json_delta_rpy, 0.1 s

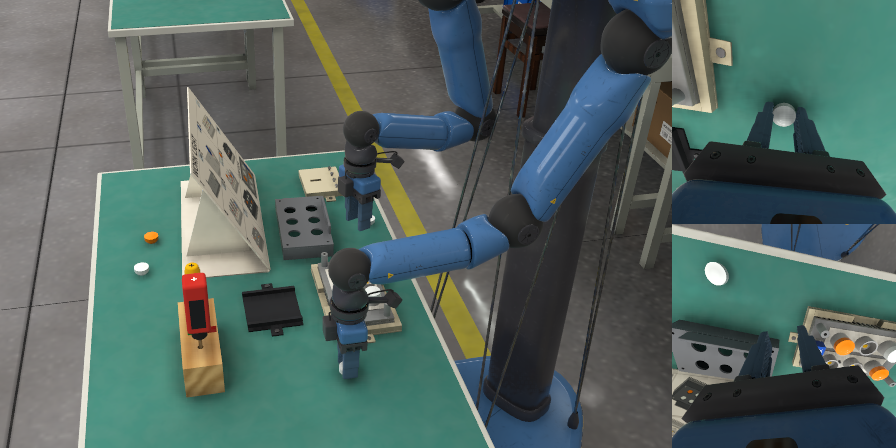R 259 -247 94, 0 0 -100, 17 99 0, 38. L 535 18 20, 0 0 -100, 51 86 0, 31. Base. Camera 1314 828 1089, -56 -61 -56, -74 67 1

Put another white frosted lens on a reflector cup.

{"left": {"position": {"x": -0.1, "y": -0.2, "z": 1.4}, "grip": 0.31}}
